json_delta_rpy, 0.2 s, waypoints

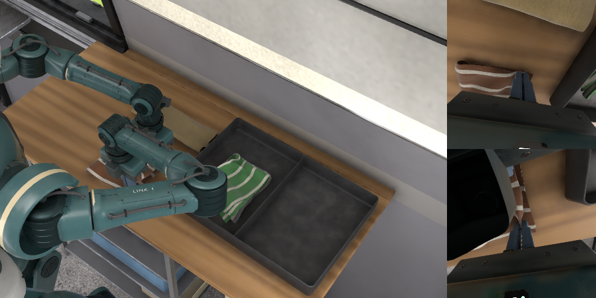R 340 -127 25, 4 -3 -100, -1 -100 3, 4. L 438 -124 26, -5 -4 -100, 0 -100 4, 2. Base. Camera -246 -869 1290, 50 38 -78, 60 -80 0

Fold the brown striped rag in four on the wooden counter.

{"right": {"position": {"x": 0.0, "y": -0.7, "z": 0.1}, "grip": 0.02}, "left": {"position": {"x": -0.2, "y": 0.3, "z": -0.8}, "grip": 0.00}, "base": {"forward": -0.1, "left": 0.0, "turn_left": 0.0}}
